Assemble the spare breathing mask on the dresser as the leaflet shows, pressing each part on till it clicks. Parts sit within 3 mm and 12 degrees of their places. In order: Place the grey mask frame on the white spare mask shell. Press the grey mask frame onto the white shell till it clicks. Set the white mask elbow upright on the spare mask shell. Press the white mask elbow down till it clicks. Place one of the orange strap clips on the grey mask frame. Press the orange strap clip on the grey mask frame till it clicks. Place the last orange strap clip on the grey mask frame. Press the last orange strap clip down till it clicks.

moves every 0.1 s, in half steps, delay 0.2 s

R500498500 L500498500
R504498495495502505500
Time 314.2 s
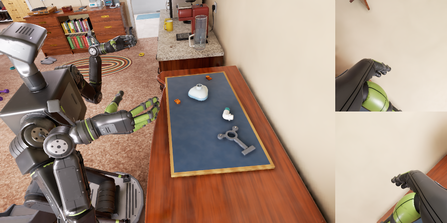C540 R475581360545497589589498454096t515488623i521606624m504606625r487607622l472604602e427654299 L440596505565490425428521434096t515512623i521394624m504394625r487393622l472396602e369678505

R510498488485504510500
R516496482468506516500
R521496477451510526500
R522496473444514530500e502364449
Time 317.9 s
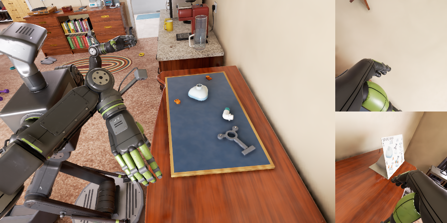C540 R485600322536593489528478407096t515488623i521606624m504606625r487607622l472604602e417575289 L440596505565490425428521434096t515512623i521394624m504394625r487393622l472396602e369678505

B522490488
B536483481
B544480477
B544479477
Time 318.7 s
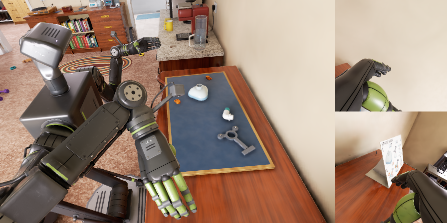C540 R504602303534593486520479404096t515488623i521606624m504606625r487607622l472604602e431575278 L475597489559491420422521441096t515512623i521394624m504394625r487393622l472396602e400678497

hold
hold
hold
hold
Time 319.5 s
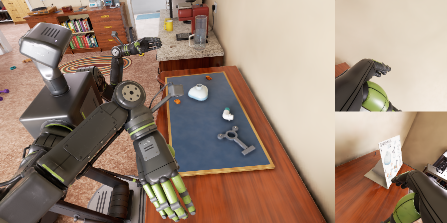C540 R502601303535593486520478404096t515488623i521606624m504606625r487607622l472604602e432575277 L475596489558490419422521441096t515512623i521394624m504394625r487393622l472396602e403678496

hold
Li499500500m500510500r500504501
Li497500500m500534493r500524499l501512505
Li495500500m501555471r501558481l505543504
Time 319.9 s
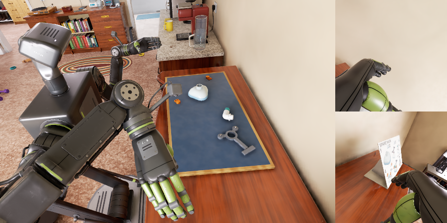C540 R502600303535593486520478404096t515488623i521606624m504606625r487607622l472604602e432575277 L474596489558490419422521441096t515512623i521394624m504394625r487393622l472396602e403678496

Li495500500m502550457r502561455l507563481
Lm502529460r502540450l506551455
Lm501509478r502513466l502524457
Lm500502492l500503475
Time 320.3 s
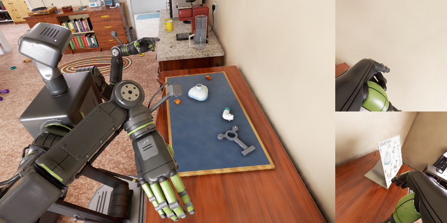C540 R502600303535593486520478404096t515488623i521606624m504606625r487607622l472604602e432575277 L474596489558490419422521441074t515512623i516395624m505452592r489456593l477450598e403678496

Lm500500495l500500494
Lr500499495l501499496
Ll501499497
Lr500500498l501500498
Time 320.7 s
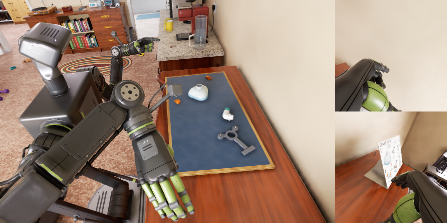C540 R502600303535593486520478404096t515488623i521606624m504606625r487607622l472604602e432575277 L474596489558490419422521441072t515512623i515395624m506456576r490461571l478462562e403678496

Lr500500499l500500499
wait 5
L511498486506500501500t500498501i500504501
L524498470516498503500t500488502i500517499
L542498447531496506500i500517498
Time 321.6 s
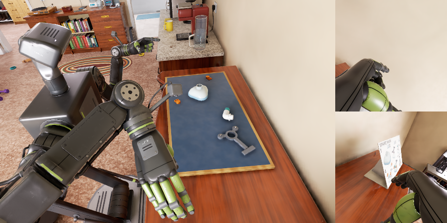C540 R502600303535593486520478404096t515488623i521606624m504606625r487607622l472604602e432575277 L474596489558490419422521441072t515512623i515395624m506456575r490460566l479461559e403678496

L556498429545494510500t500487501i500514493
L562500418556494515500i500506493
L562500420562494518500i500504493
L551502432560496517500t500499497i500504492
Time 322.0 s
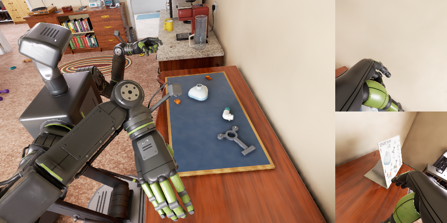C540 R502600303535593486519478404096t515488623i521606624m504606625r487607622l472604602e432575277 L483597479560510421422530445051t515501626i515413622m506456575r490460566l479461559e405671504

L541502443554496516500t500495493
L533502451546498513500t500493490e511340561
L525502466535498511500t500496492e505370540
L516502481521498506500t500496492e505414517
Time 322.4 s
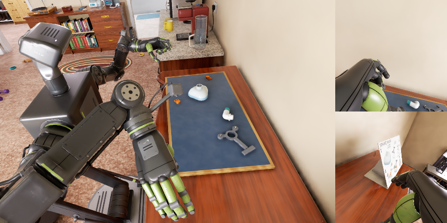C540 R502600303535593486519478404096t515488623i521606624m504606625r487607622l472604602e432575277 L494600464558549435419541458042t516495623i515419612m506456575r490460566l479461559e410643524

L513502484515498505500t500498498i500502500e519452506
L513502484515500505500t500493501i501507499m500500498r500499498l500500499e540478495
L513500484517500505500t500499498i500500501m500500499r500499500l501500500e561506487
L513502482517500505500t500500496
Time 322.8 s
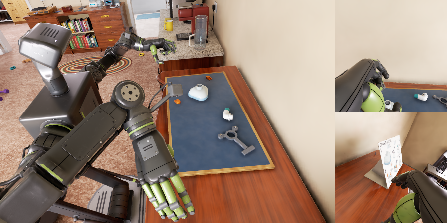C540 R502600303535593486520478404096t515488623i521606624m504606625r487607622l472604602e432575277 L498601459556563446417544465036t516489614i515419611m506456575r490460566l479461559e413622529

L514504480517500505500i499496501m500500501r500500501l500500501
L517504473521500506500e586512465
L536512450537502511500
L557520423550506513500e643476421
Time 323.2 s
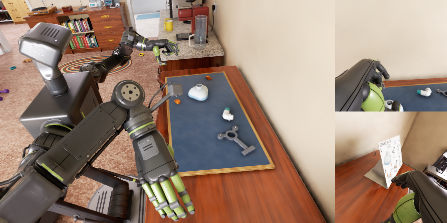C540 R502600303535593486520478404096t515488623i521606624m504606625r487607622l472604602e432575277 L502602456553572456415545471034t515487611i515420612m506456574r490459566l479461559e426624525

L568528407551512512500e624466415
L571534405541514508500
L569540411526518503500
L567542415516520499500
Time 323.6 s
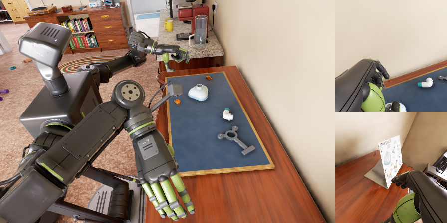C540 R502600303535593486519478404096t515488623i521606624m504606625r487607622l472604602e432575277 L513607442545587479410543490034t515487610i515419612m506456574r490459566l478461560e453621510

L566548419513522498500
L568550419512522500500
L568554419518522503500
L566558419527520509500
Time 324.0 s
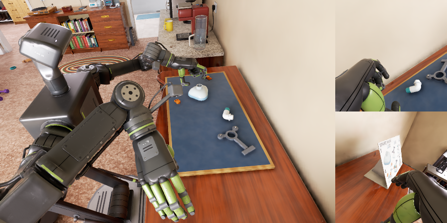C540 R502600303535593486519478404096t515488623i521606624m504606625r487607622l472604602e431575276 L527617423541590488410542510035t515487610i515419612m506456574r490459566l478461560e466623495

L566564419536518517500
L562568420545516521500
L559574425549514523500
L548572438545512523500
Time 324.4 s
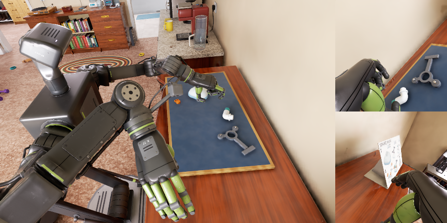C540 R502600303535593486519478404096t515488623i521606624m504606625r487607622l472604602e431575277 L542630406532595502410530531035t515487610i515419612m506456574r490459566l478461560e475622478

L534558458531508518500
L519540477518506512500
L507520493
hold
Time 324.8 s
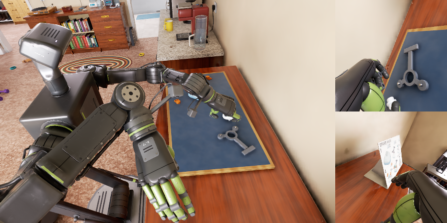C540 R502601303535593486519478404096t515488623i521606624m504606625r487607622l472604602e431575277 L552644393518593531410503544035t515487610i515419612m506456574r490459566l478461560e480616452

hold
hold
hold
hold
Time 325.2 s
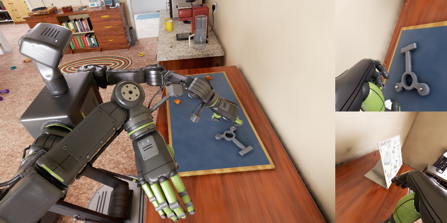C540 R502600303535593486520478404096t515488623i521606624m504606625r487607622l472604602e432575277 L553646392517593533411500546035t515487610i515419612m506456574r490459566l478461560e480616449

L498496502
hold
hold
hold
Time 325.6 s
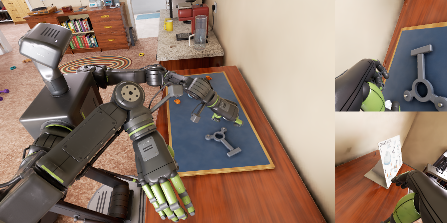C540 R502601303535593486520478404096t515488623i521606624m504606625r487607622l472604602e431575277 L553646392517593533411500546035t515487610i515419612m506456574r490459566l478461560e480616449

L494498501498510500500e500500512
L490498498494524501500
L484498497488542500500
L480500496482558497500
L480502498485568495500
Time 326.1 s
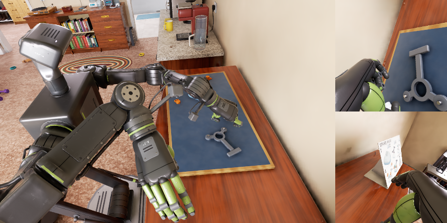C540 R502601303535593486520478404096t515488623i521606624m504606625r487607622l472604602e431575277 L553646392519593531414500550035t515487610i515419612m506456574r490459566l478461560e480617452

L482504497489570494500
L483506493499572496500
L485510491509572498500
L485514491513570496500
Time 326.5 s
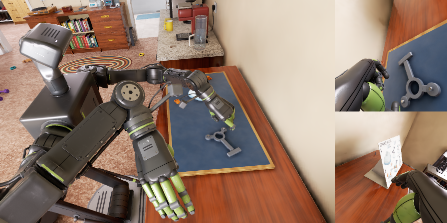C540 R502600303535593486520478404096t515488623i521606624m504606625r487607622l472604602e431575277 L549647389531595509448509585035t515487610i515419612m506456574r490459566l478461560e479624464

L485516493513566494500
L488514498509552494500
L492512500505534495500
L494506501503518496500
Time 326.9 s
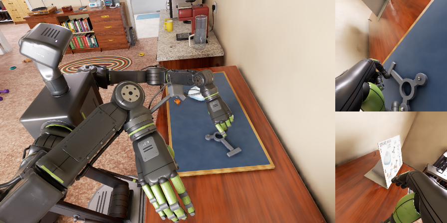C540 R502601303535593486519478404096t515488623i521606624m504606625r487607622l472604602e431575276 L547650387535594499497503600035t515487610i515419612m506456574r490459566l478461560e479625461

L496500501
hold
hold
hold
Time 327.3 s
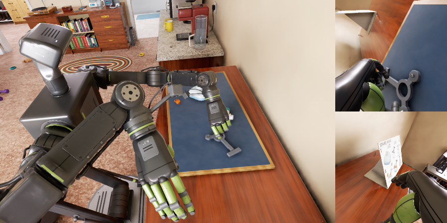C540 R502600303535593486520478404096t515488623i521606624m504606625r487607622l472604602e431575277 L546652386537593495514500599035t515487610i515419612m506456574r490459566l478461560e479625459

hold
L497498504
hold
L497498504
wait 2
L499508504
L499522504500498500500e500504502
L501534504
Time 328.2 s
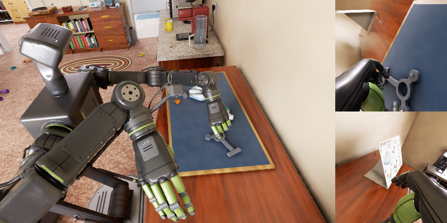C540 R502601303535593486520478404096t515488623i521606624m504606625r487607622l472604602e431575277 L546652387537593495514500599035t515487610i515419612m506456574r490459566l478461560e479625459

L502536502
L498530502
L498516502498500500500
L498506502
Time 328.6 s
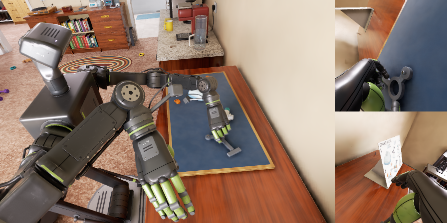C540 R502600303535593486520478404096t515488623i521606624m504606625r487607622l472604602e431575277 L547659387537593496513500599035t515487610i515419612m506456574r490459566l478461560e478627460

hold
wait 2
L498504502t501495497i501504496
L498506502
L498506502500498500500i501504497
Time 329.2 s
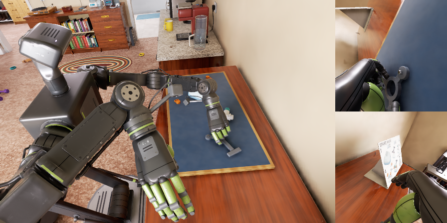C540 R502600303535593486520478404096t515488623i521606624m504606625r487607622l472604602e431575276 L547661387537593495513501599035t515487610i515419611m506456574r490459566l478461560e478629460

Lt501500500i500499500
Lt500497500i500503500m500500499r500500499l501500499
Lt501494500i501507499m500500497r500500497l501500497
Lt501491499i501509498
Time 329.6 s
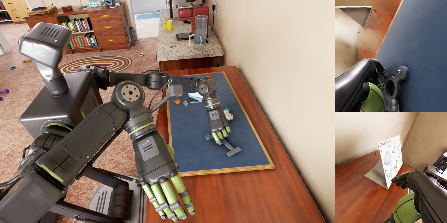C540 R502600303535593486520478404096t515488623i521606624m504606625r487607622l472604602e431575277 L547662387537593495512500599030t515484607i516422608m506456574r490459566l479461560e478629460

Lm500500497r500500497
L498500502t502489498i502509497m500500497r500500497l501500497
L497492504500498500500t502488497i502510497m500500497r500500497
L497480507498494502500m500500497r500500497
L494460523495480505500i501510497m500500497r500500497l500500498
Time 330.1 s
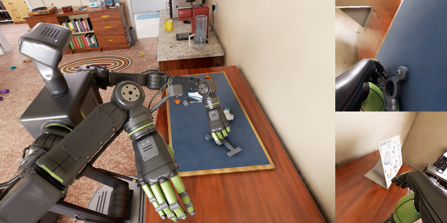C540 R502600303535593486520478404096t515488623i521606624m504606625r487607622l472604602e431575277 L547662387537593495512500599028t515483607i516424608m506456570r490460563l479461556e478629460

L490444545494466509500
L485438570494450513500m500500497r500499497l500500498
L480444586493440515500
L478456596493434515500m500500497l500499499
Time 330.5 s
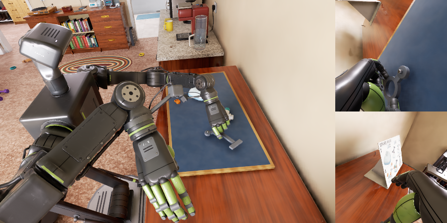C540 R502601303535593486520478404096t515488623i521606624m504606625r487607622l472604602e431575276 L546655391534594498498503600027t517482607i516424608m506456567r491460559l479461554e478628466

L477464600495432515500
L477470602497432514500m500499498r499499499l500499499e473476570
L477476602500430510500
L477480603504430509500
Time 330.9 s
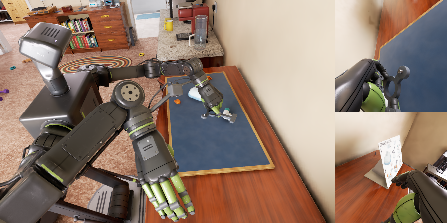C540 R502600303535593486520478404096t515488623i521606624m504606625r487607622l472604602e431575276 L542647409524597506458505590027t517482607i516424608m506456564r491459557l479460552e473624483

L477482603506430509500t500490497r500499499l500499499
L477486603507430507500
L477492603509430504500
L477496603514430503500
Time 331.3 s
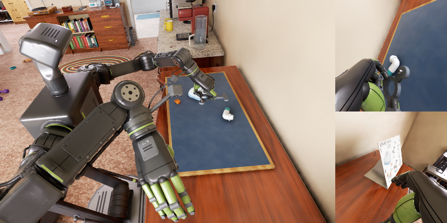C540 R502600303535593486520478404096t515488623i521606624m504606625r487607622l472604602e431575276 L536641434509598518415499552027t517482607i516424608m506455563r490458557l478459551e467620495

L477498600516432501500
L481506592516434499500
L483514580516440499500e495492507
L487516559514454501500
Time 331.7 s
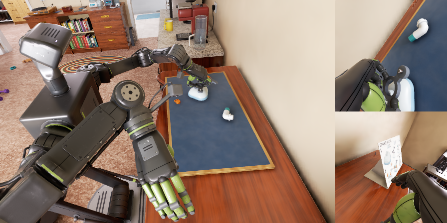C540 R502600303535593486520478404096t515488623i521606624m504606625r487607622l472604602e431575276 L531640456497596527400496503027t517481607i516424608m506455563r490458556l478459551e463617501

L491514537510470500500
L495508515506486499500
hold
L498498500
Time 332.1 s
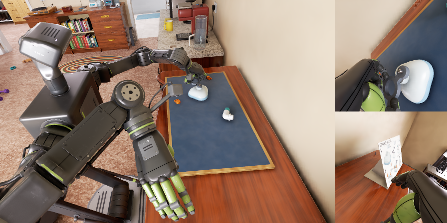C540 R502600303535593486520478404096t515488623i521606624m504606625r487607622l472604602e431575276 L528644470487593534405498468027t517481607i516424608m506455563r490458556l478459551e462617502

hold
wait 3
L498500500
L496498499500498500500
L496498499t499491498r500499500
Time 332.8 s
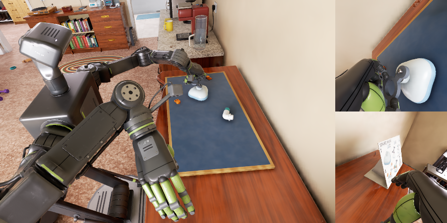C540 R502600303535593486520478404096t515488623i521606624m504606625r487607622l472604602e431575276 L528644470486593535406499467027t517481607i516424608m506455563r490458556l478459551e462617502

L498498500500500500500
hold
L503498496505504497500
L513500486512508492500
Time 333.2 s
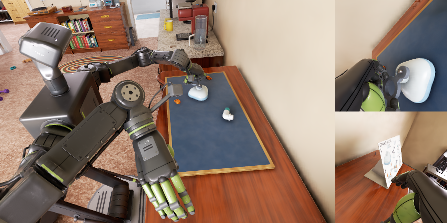C540 R502600303535593486520478404096t515488623i521606624m504606625r487607622l472604602e431575276 L528644470486593534406499466027t516482607i516424608m506455563r490457556l478459551e462617501

L520502477515510486500
L523504474517512485500
L518508481514510488500
L507512493
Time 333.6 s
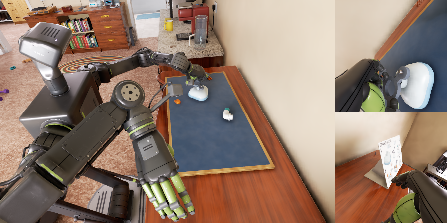C540 R502600303535593486520478404096t515488623i521606624m504606625r487607622l472604602e431575276 L530645468491591540405504470027t516482607i516424608m506455563r490457556l478459551e464617499

L501510504
L500506512
L502502513498500500500
L502500509494500501500
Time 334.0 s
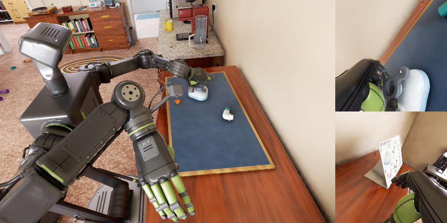C540 R502601303535593486520478404096t515488623i521606624m504606625r487607622l472604602e431575276 L534647466499588547404512476027t516482607i516424608m506455563r490457556l478459551e465618498

L501502506485500505500
L499504504474500509500
L497502504476500510500
L497500504487500506500
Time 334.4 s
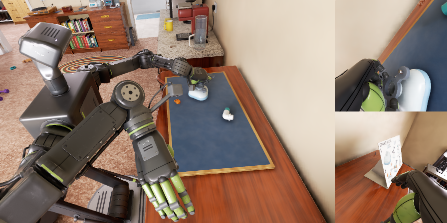C540 R502600303535593486520478404096t515488623i521606624m504606625r487607622l472604602e431575276 L535648467498591542404509475027t516482607i516424608m506455563r490457556l478459551e464619499

L498498502
hold
hold
L498506500500498500500t500495499i501506499
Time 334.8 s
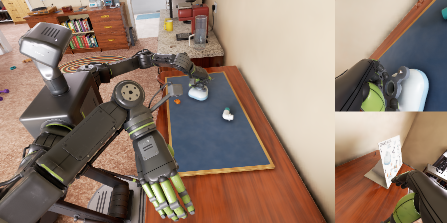C540 R502600303535593486520478404096t515488623i521606624m504606625r487607622l472604602e431575276 L534649467493595532403502474027t516482607i516424608m506455563r490457556l478459551e463620501

L498512502500496500500t501500500i500501500
L498510502500496500500t500502500i500498500
Lt499504503i499496503
L498492500t498504503
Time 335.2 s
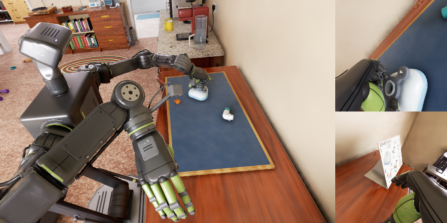C540 R502600303535593486520478404096t515488623i521606624m504606625r487607622l472604602e431575276 L534650467493595532404502473028t516482607i516423608m506455563r490457556l478459551e463620500

L498482502496498499500
L498474502480494496500m500501504r500502503l500500502
L497474504465490491500t500501500m500501506r500503504l500501503
L497488506457486492500r500502507l501502506e477506526
